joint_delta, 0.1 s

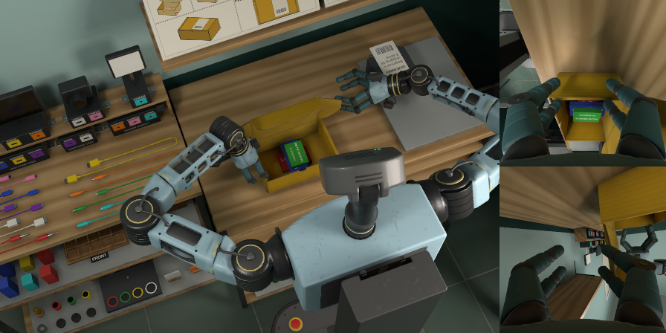R joints 59 73 -74 103 -31 35 16, 523 -178 962, 40 85 -34, -89 45 10, 51, tips 18 -34 131, 19 34 131, -19 32 131, -19 -34 131. L joints 90 52 -96 114 -85 72 61, 428 121 906, 0 -25 -97, 100 0 0, 63, tips 19 40 131, 19 -39 131, -19 -40 131, -19 40 131. Torso joints 661. Base. Camera -409 298 2504, 46 -9 -88, -33 -94 -8

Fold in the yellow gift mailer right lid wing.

R498504492535485476512501t500500500i500500500m500503500r500500500 L496494493497491498504501t500500500i500500500m500498501r500505501 B500500500
